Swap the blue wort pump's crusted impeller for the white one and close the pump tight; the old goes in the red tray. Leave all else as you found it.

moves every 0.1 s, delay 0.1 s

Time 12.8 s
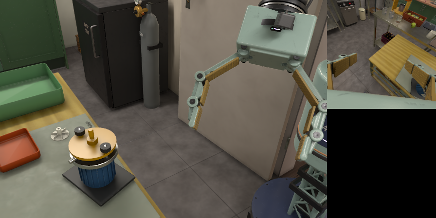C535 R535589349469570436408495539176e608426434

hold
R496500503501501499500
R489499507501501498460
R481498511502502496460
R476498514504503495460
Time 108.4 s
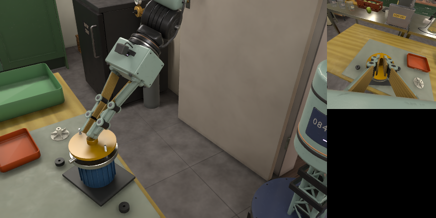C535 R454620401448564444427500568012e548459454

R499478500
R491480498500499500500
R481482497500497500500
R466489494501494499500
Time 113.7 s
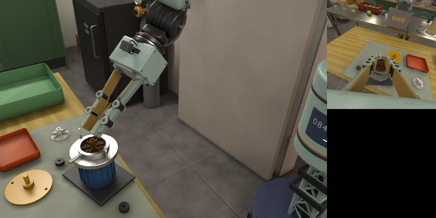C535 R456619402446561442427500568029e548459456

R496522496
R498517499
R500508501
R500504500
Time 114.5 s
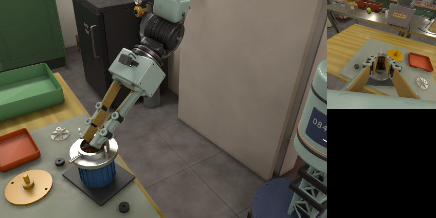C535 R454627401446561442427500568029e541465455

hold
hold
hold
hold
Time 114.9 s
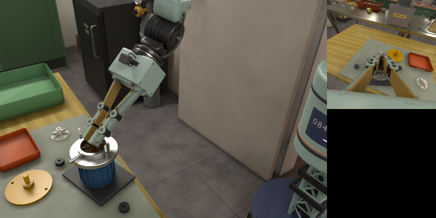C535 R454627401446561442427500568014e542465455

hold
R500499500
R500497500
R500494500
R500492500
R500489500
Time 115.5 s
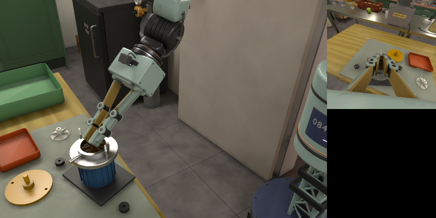C535 R454627401446562442427500568014e542465455

R500488500
R501489500
R500494500
R500493501
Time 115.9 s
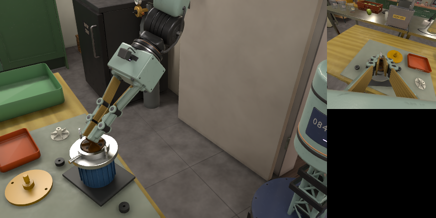C535 R454623401446562442427500568014e544462455

R500493501
R501493500
R501493500
R501494500
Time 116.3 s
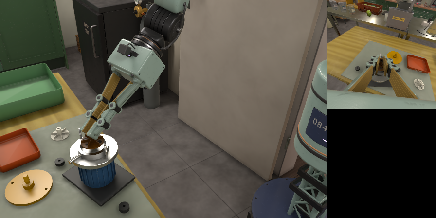C535 R454620401446561442427500568014e546460455

R500495500
R500496500
hold
hold
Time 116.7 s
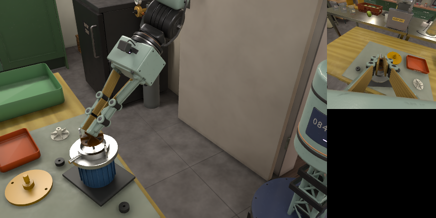C535 R454618401446561442427500568014e548459455

hold
R500490500
R498482501
R493478503501501500500
R484483506
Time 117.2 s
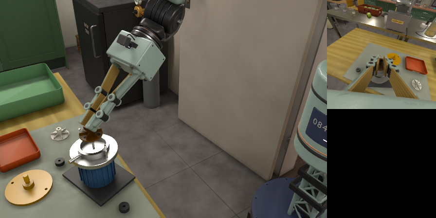C535 R454614401446561442427500568014e550457456

R472492510500501500500
R461499514499502500500
R453509516499503500500
R449514518500504501500
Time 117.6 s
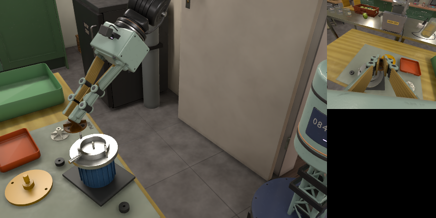C535 R441611406446562443428501569014e550457458

R448519520500505502500
R449522519500505502500
R449524518500506502500
R450525518500506502500
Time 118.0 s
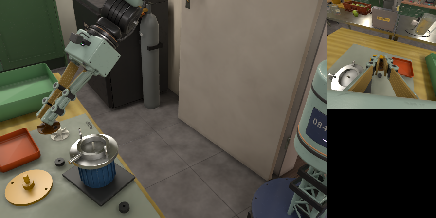C535 R420619413444562446431501572014e538469462

R451526517500506502500
R452528517500505502500
R454530516500505502500
R457530516500505502500
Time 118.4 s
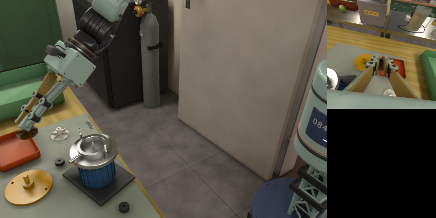C535 R400630420441562449435501576014e526484465

R464528514
R472525510500504502500
R484521505500503502500
R492518502
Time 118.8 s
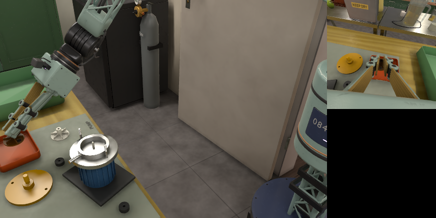C535 R386641426439562451438501579014e516499467

R498511500
hold
hold
hold
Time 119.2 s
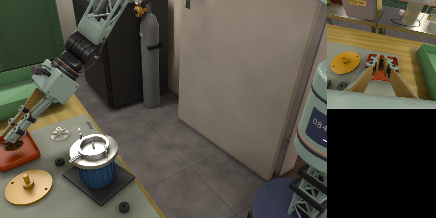C535 R385645426437561452439500579014e514504467

R500507500
R500514500
R500518500
R500516500
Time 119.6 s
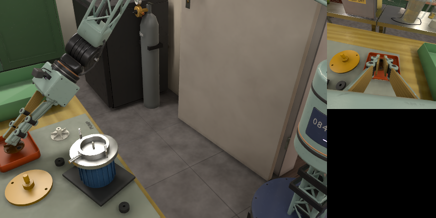C535 R385649426438561452439500579014e513505467

R500513500
R500510500
R500506500
hold
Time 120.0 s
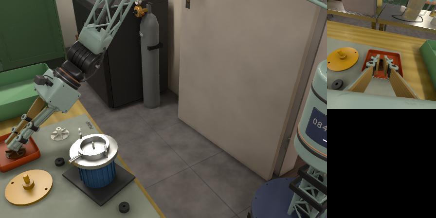C535 R385654426437561452439500579014e511509467

hold
hold
R501500500500500500519
hold
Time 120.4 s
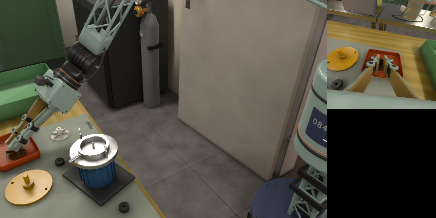C535 R385654426437561452439500579014e511510467

hold
hold
hold
hold
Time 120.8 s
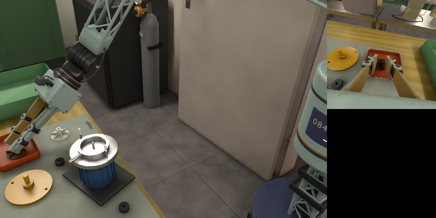C535 R385654426437561452439500579033e511510467

R500499500
R500491500
R500481501
R505476504
R511478509501501500500
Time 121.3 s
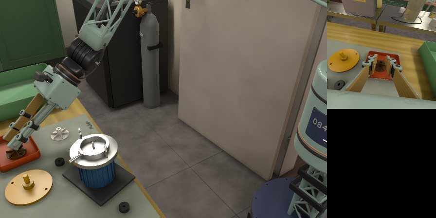C535 R385649426437561452439500579033e512507467

R523482518501502499500
R533485526500502499500
R542489533500502499500
R545495536500502499500
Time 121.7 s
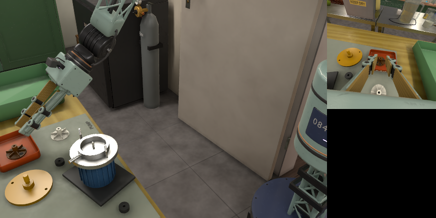C535 R396642434436561454442499581033e518496470

R543499533500502498500
R537504530500502498500
R526510521
R517514513
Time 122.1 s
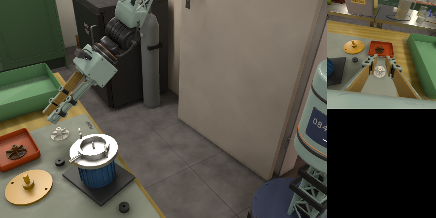C535 R412642448434562457445499584033e524486478

R506515505500500498500
R500512500
R497508499
R498505499
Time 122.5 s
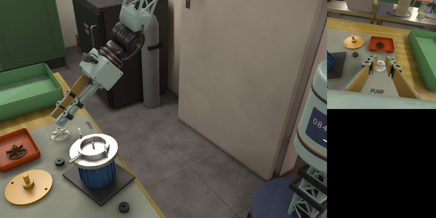C535 R415647450435562457445500584033e523488481

hold
hold
hold
R498507498
R495515496
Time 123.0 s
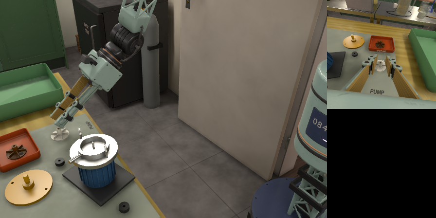C535 R414648449435563457445500584033e523489481

R495520496
R498517499
R500509500
hold
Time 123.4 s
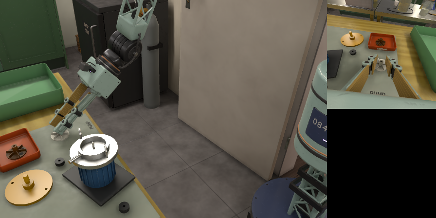C535 R413654448435563457445500583033e519495480

hold
R500500500501500500473
hold
R500500500500500500500
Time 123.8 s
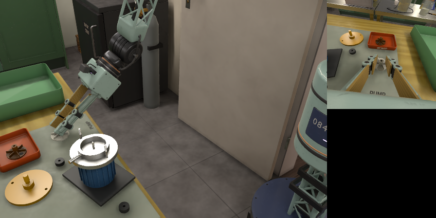C535 R413655448435563457445500584033e519495480

hold
hold
hold
hold
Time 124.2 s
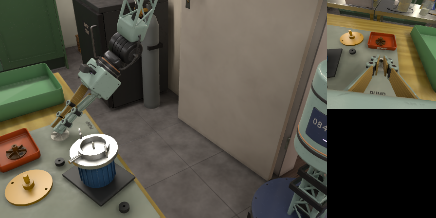C535 R413655448435563457445500583014e519496480

hold
R501492500
R502482498
R507472493500499500500
R512469485500498500500
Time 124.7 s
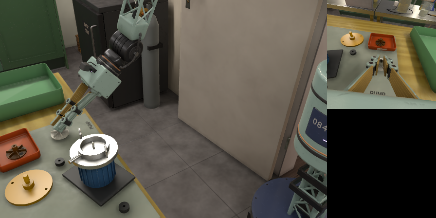C535 R413652448435562457445500584013e520493480

R519465478500496499500
R523462473500495499500
R527460469500494499500
R528460466500494499500
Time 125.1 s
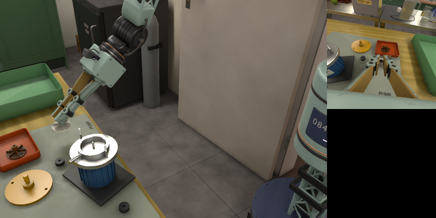C535 R420638440436563455442500582013e529480475

R529461465500494499500
R530462464499493499500
R530465464499493500500
R531467463499493500500
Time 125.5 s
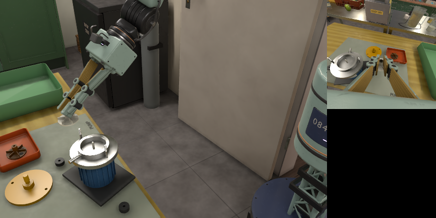C535 R432621426440563451437499577013e541465467

R532470462499493500500
R532475463499494499500
R528484467499495499500
R524494471499495499500
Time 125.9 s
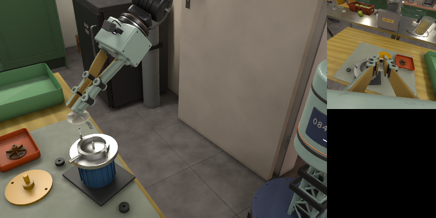C535 R445609412443563447431499573013e553454460

R518507478499496500500
R513517484499497500500
R506523492499498500500
R502524497
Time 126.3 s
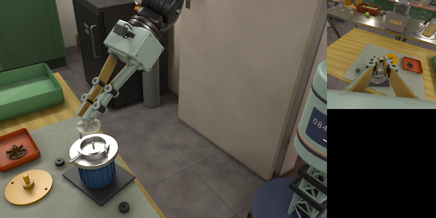C535 R453610402446563445428499569013e554453455

R501520500
R501514500
R500507500
R500502500
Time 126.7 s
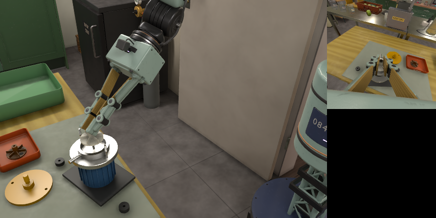C535 R454619401446562443427500569013e548458455

hold
hold
R500501500
R500503500
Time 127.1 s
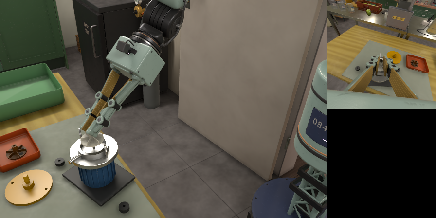C535 R454619401446563443427500569013e548459455

R500505500
R500506500
R500506500
R500506500
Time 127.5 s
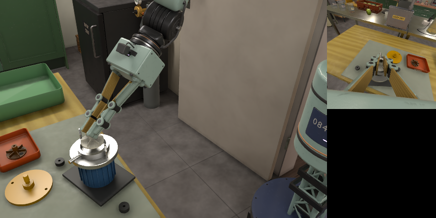C535 R454621401446563443427500569013e547460454

R500506500
R500506500
R500505500
R500505500
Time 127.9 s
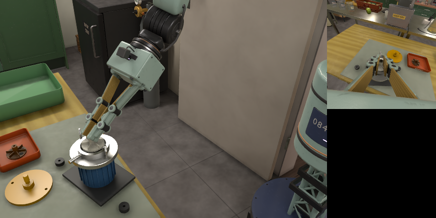C535 R454623401446563443427500569013e545461454

R500505500
R500506500
R500506500
R500506500
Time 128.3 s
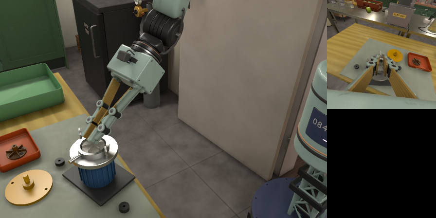C535 R454626401446563443427500569013e543463454

R500506500
hold
hold
R500500500500500500500
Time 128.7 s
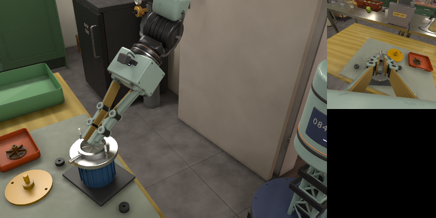C535 R454627401446562443427500569013e542464454

hold
hold
hold
R500500500500500500514
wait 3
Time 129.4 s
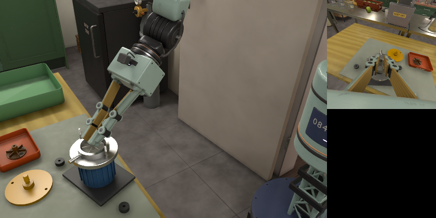C535 R454627401446562443427500569024e542464454

hold
hold
R500497500
R500489500
R499482501501499500500
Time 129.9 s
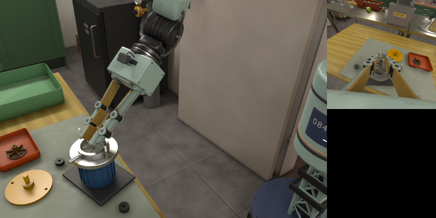C535 R454626401446562443427500569028e543464454

R494479501501498500500
R485482500501496499540
R474491500501494499540
R462500499501491499540
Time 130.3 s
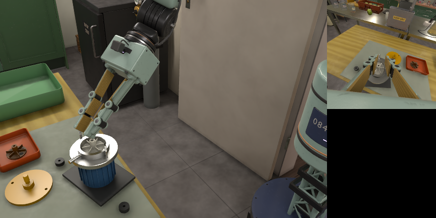C535 R450618401449563442425499566034e547460455

R453509499501488499540
R448515499501485499537
R447521499500484500500
R448526497499484501500
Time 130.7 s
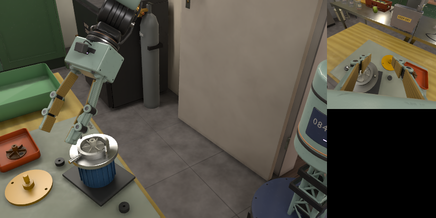C535 R431622401462566435414500550091e537470459

R452530495498485502500
R457532494498488502500
R468531492497491502500
R478528490497494503500
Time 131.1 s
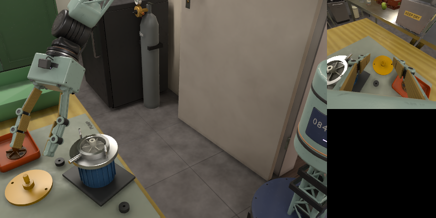C535 R412635399478567429405502531092e519495462

R488521491
R496513492
R500506494
R500504497
